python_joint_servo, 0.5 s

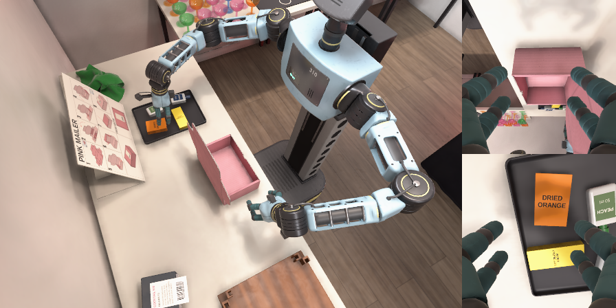R joints 71 41 -66 77 -112 91 -46, 589 -266 937, 14 -3 -99, -21 -98 0, 72, tips 18 -44 131, 19 44 131, -19 44 131, -19 -44 131. L joints 105 74 -114 99 -52 71 10, 451 270 971, -4 -57 -82, 100 -8 0, 63, tips 19 40 131, 19 -40 131, -19 -40 131, -19 41 132. Torso joints 699. Base. Camera 723 493 1886, -26 -42 -87, -86 50 2
right.servo_j([1.236, 0.721, -1.149, 1.353, -1.957, 1.595, -0.802])
right.gripper.move(0.072)
right.move_thumb(0.018, -0.044, 0.131)
right.move_index(0.019, 0.044, 0.131)
right.move_middle(-0.019, 0.044, 0.131)
right.move_ring(-0.019, -0.044, 0.131)
left.servo_j([1.838, 1.283, -1.990, 1.721, -0.912, 1.234, 0.182])
left.gripper.move(0.063)
left.move_thumb(0.019, 0.040, 0.131)
left.move_index(0.019, -0.040, 0.131)
left.move_middle(-0.019, -0.040, 0.131)
left.move_ring(-0.019, 0.041, 0.132)
torso.move(0.699)
base.move(0.000, 0.000, 0.000)

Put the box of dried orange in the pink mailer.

right.servo_j([1.292, 0.605, -1.162, 1.022, -1.989, 1.525, -0.955])
right.move_index(0.019, 0.045, 0.131)
left.servo_j([1.838, 1.284, -1.990, 1.722, -0.911, 1.234, 0.181])
left.gripper.move(0.064)
left.move_thumb(0.019, 0.041, 0.131)
left.move_middle(-0.019, -0.041, 0.131)
